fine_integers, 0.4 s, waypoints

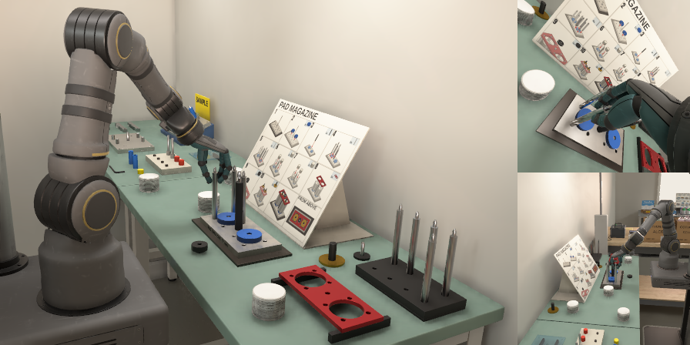R 403 259 973, 5 -2 -100, 99 -13 5, 11, tips 13 27 105, 20 50 106, 6 50 106. Base. Camera -48 -817 1340, 45 85 -29, 89 -46 3
40262,25944,97282,23282,20331,371,1063,1278,2666,10460,2009,4976,10590,575,5001,10562,0,0,0

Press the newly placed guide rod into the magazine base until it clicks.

40202,25947,99689,23565,20669,34,2000,1278,2266,10460,2009,5576,10590,576,5502,10573,6,-11,1
